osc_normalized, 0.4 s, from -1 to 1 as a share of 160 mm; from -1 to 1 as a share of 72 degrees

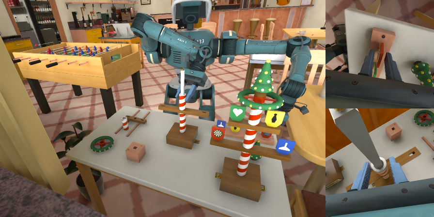R 476 1 222, 60 -38 -71, -53 -85 1, 40. L 442 371 58, -4 -20 -98, 98 -21 0, 22. Base. Camera 1142 64 550, -85 -19 -49, -19 98 -5

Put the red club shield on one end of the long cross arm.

[0.000, 0.000, 0.000, 0.000, 0.000, 0.000, 0.26, 0.000, 0.000, 0.000, 0.000, 0.000, 0.000, 1.00, 0.000, 0.000, 0.000]
